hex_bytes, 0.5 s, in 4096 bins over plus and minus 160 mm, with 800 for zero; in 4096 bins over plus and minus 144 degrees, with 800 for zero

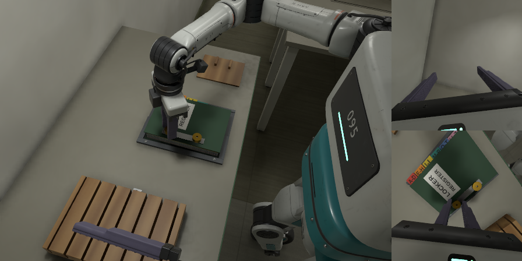R -29 675 488, 0 100 0, 38 0 -92, 32. L -136 438 67, -95 4 29, 25 -44 86, 128. Base. Camera 735, 5 81 58, 100 -6 0

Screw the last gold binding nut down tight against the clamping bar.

8008008007FF8007FCFF3800800800800800800000800800800
